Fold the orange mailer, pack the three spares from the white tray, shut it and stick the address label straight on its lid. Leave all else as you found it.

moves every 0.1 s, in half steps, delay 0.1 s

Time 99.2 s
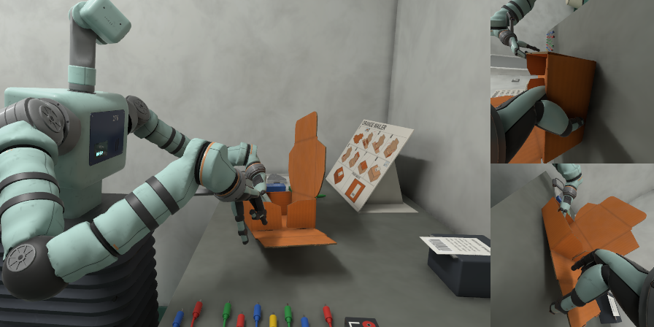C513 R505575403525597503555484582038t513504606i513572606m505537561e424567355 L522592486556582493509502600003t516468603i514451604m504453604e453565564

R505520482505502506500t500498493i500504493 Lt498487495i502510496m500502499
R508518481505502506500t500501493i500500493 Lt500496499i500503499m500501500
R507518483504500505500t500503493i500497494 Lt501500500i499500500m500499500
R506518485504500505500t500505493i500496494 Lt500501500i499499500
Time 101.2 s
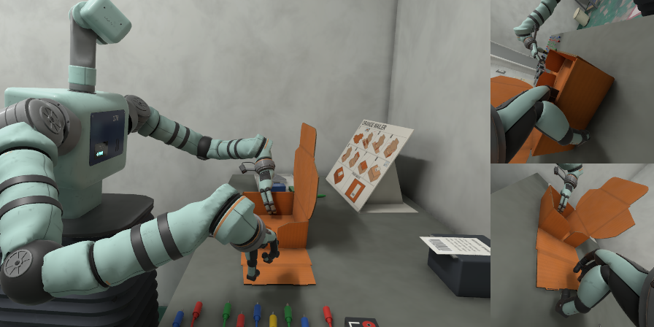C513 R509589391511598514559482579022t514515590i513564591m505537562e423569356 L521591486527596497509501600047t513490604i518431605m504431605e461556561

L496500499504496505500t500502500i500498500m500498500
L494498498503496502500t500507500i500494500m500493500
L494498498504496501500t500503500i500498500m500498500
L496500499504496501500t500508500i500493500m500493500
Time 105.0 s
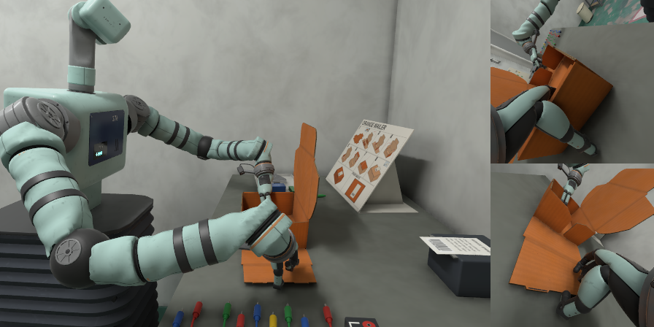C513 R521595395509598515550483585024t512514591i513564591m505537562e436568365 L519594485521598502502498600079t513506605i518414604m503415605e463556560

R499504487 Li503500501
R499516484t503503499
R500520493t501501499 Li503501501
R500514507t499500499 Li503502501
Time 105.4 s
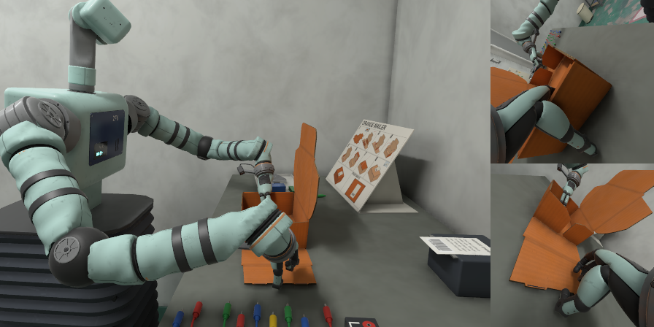C513 R520596394509598515550482585022t515516591i513564591m505537562e436568364 L519594485521598501502498600080t513506605i518413604m503414605e462556560

R499504519
R500500517
Li503502501
R500492507508500496500
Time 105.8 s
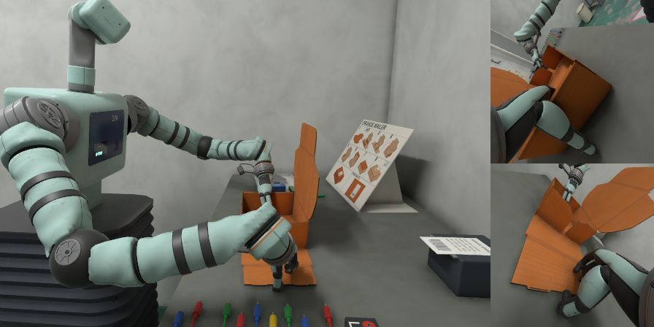C513 R520598395509598515550483585024t512514590i513564591m505537562e436569365 L519594485521598501502498600079t513506605i518414605m503415605e463556560

R499476504520500489500
R499466504526500484500t502502500
R499466504529500483500
R498468506529500483500t503503499
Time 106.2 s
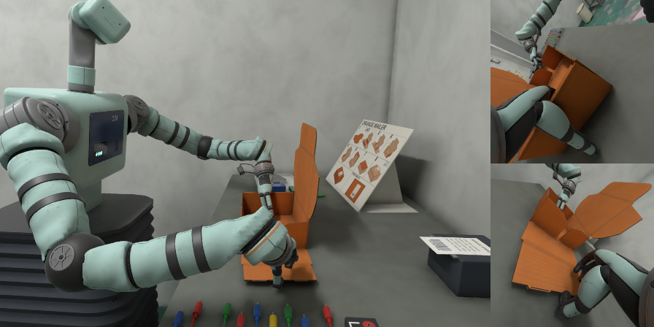C513 R520593396516595526548469582024t512514591i513564591m505537562e433571365 L519594485521598501502498600079t513506605i518415606m503415605e463556560

R498470506529502483500 L499514502
R497472508529502483500t503504499
R498472510529500483500
R498474510529500483500t503504500 Li503501500
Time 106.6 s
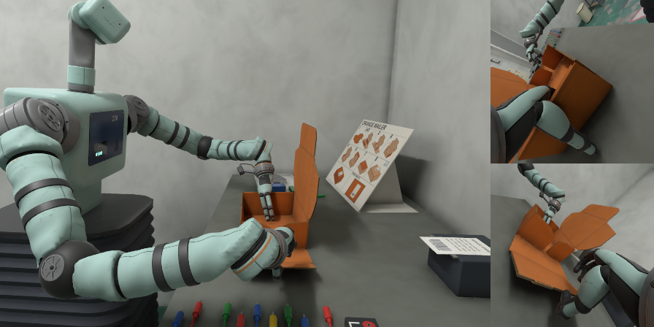C513 R520586397529583547543445571023t513514590i513564591m505537562e430575367 L519594485521598502502498600079t513506605i518415606m503414605e463556560

R498476510529500483500
R500482510521500488500t503503500
R500490507 Li503500499
Rt503502501 Li503500499
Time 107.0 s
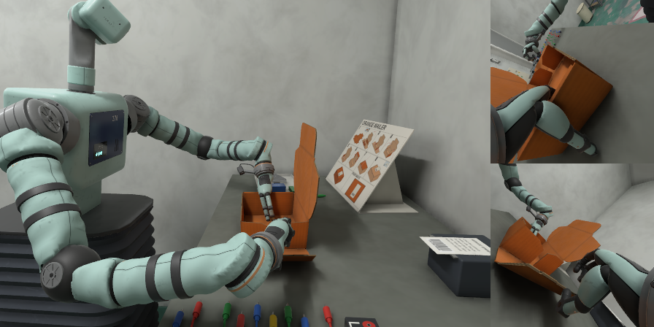C513 R520582398536571560536430561021t514516590i513564591m505537562e428578370 L519594485521598502502498600078t513506605i518416606m503415605e463556560

Li503500499
Rt501501501 Li503499498
Li503498498
R499496504t499500500 Li503497497
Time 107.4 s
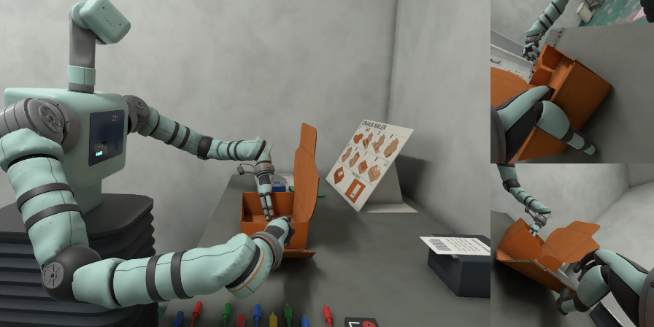C513 R520581399537571560536429561021t516517591i513564591m505537562e428578370 L519594485521598502502498600079t513506605i518414605m503415605e463556560

R500484514
R500472524499500502500 Li503499500
R502470528490500508500t499500499 Li503500501
R504472529479500512500e517480490 Li503501502
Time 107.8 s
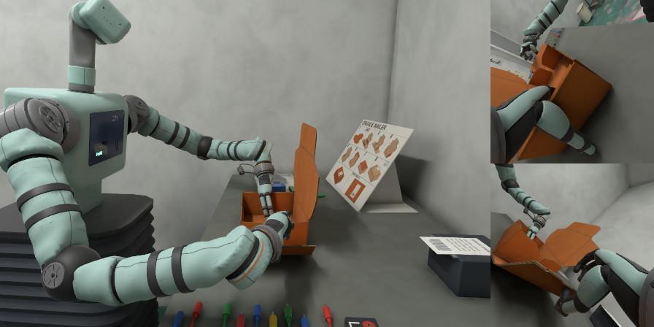C513 R520578402536572559537431562022t514516591i513564591m505537562e429577369 L519595485521598502502498600080t513506605i519412603m503415605e463556560

R503476531472500515500e523472484 Li502502502
R503478531470500518500e528464481 Li501504502
R503480531470500518500e534460482
R502482528470500518500e536458486 Li500505502
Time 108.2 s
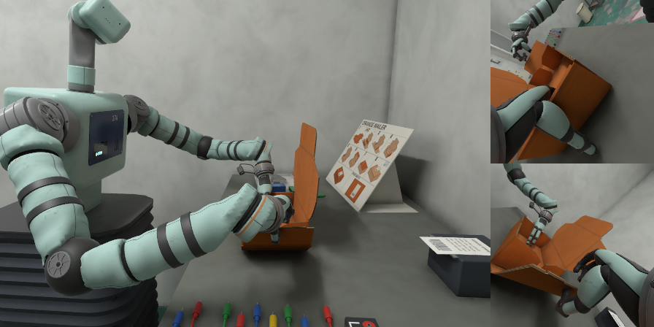C513 R521574408527585545544447573022t514516590i513564591m505537562e433572366 L519594485521598502502498600081t513506605i519411604m503415605e462556560

R502484528470500518500 Li500506502
R503484531470500518500 Li500506502m501500500
R501484537469500517500 Li500507502
R502484543470500518500t500500501
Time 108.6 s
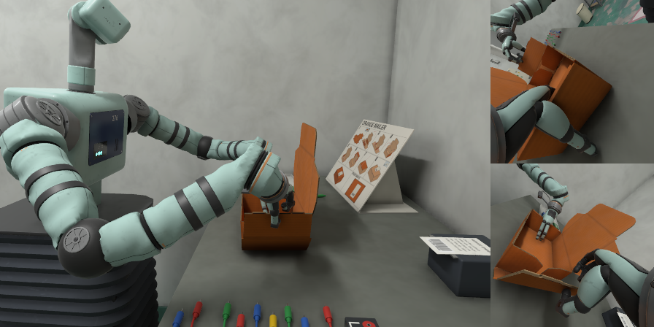C513 R521571414513597521550475583022t514516590i513564591m505537562e443560364 L518594485521598501502498600080t513506605i519412605m503415605e463556560

R502484546470500518500 Li500508502m502500501
R502484550474500516500 Li499508502
R501486554485500507500 Li499509502
R499490560496500502500 Li499509502
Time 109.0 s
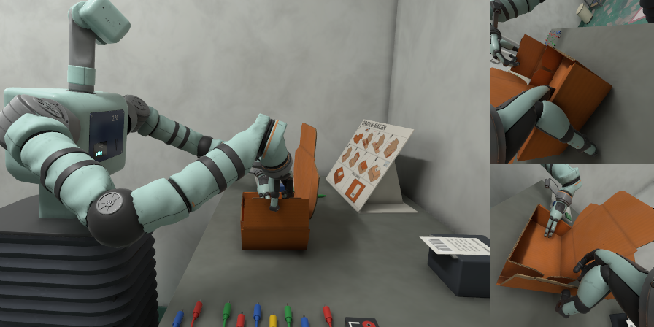C513 R521568423501600502551498586023t513515591i513564591m505537562e452551368 L518594485521598501502498600080t513506605i519412605m503415605e463556560

R500498563 Li499509502m502499500
R501506562 Li499510502
R501516557t501501499e511518540 Lm502498500
R502528550m500499500 Li499510502
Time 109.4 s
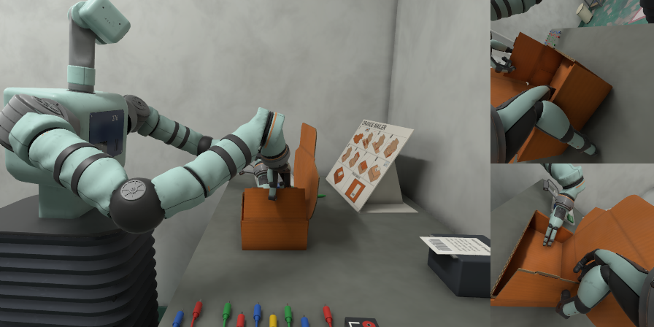C513 R521568437500600499551500586025t511513592i513564591m505538563e457551377 L518594485521598501503498600080t513506605i518413605m504415605e463556560

R503542541t504504498m500498499 Li499511503
R503552531t506506498m500498498
R501556516t505505498m500498499 Lm501499500
R499554504t504504499m500499499 Li499512502
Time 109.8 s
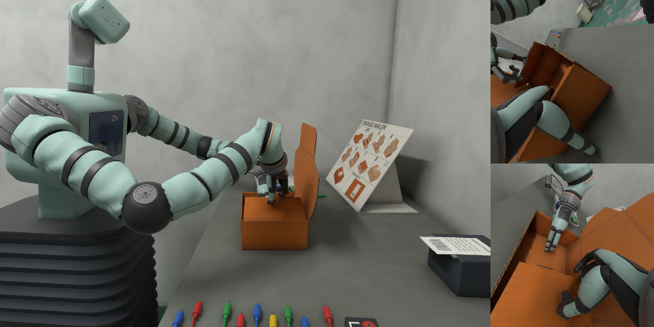C513 R521575445500600499551501586024t513514590i513564591m505537563e458555382 L518594485521598501503498600080t513506605i518413605m504414605e463556559

R499552492t503503499
R499540487501500498500t503501500 Lm500499500
R500494493505500496500 Li500512502
R501452496509500494500t501499501 Li500513503
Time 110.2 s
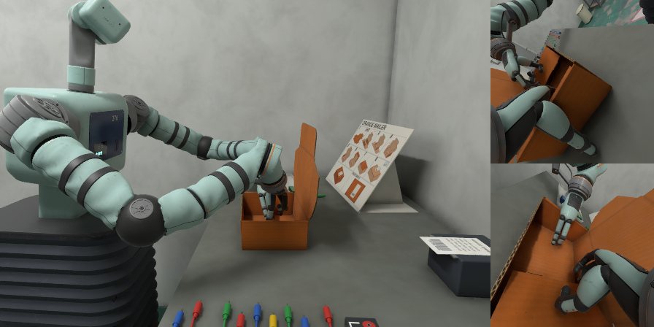C513 R521585444500600500551500586020t516518589i513564591m505536562e454560382 L518594485521598501503498600080t513506605i517413605m504415605e463556560

R500436478512500494500t500498501 Lm500499501
R499436460512500494500t499498501 Li500514503m499499501
R500436448512500494500t498498501
R500440441512500494500t497497501i500501500
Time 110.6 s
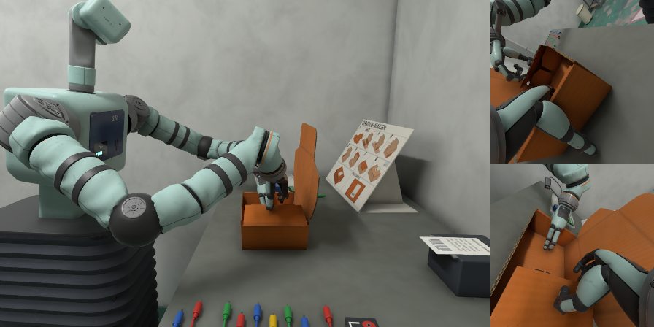C513 R521572438506599508551490585021t517516590i513564591m505536562e453556374 L518594485521598501503498600079t513506605i517414605m504415605e463556560

R501454422519500491500t497497501e469506457 Li501514502
R499470407524498487500t498497500i500503500e455520456
R498484408526494487500t498497500e455522463
R499496418525488488500i500503500e464522475 Lm499499500
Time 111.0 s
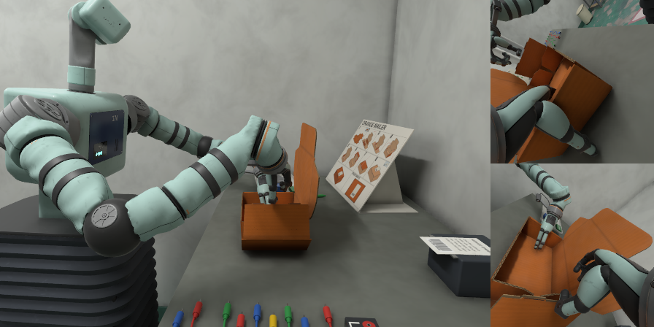C513 R521563421514596524548473583025t514513591i513565591m505536562e444559365 L518594485521598501503498600079t513506605i517414605m504415606e462556560

R495512433524480490500t499497500i499503500e475522490 Li500514503
R496522446522476489500i499503500
R497526449521474490500t500495503i499504503 Li501514503
R495524455520476492500 Lm500501500
